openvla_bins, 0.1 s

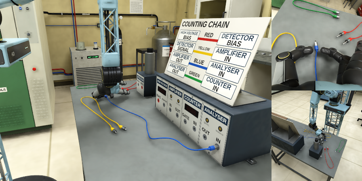R -172 24 1122, -22 35 91, 91 -27 32, 21, tips 0 -23 157, 30 125 157, 0 22 160, -30 125 157. Camera 418, 0 -94 -33

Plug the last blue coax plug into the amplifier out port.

128 129 129 128 128 128 37 128 128 128 128 128 128 128 128 128 128 128 128
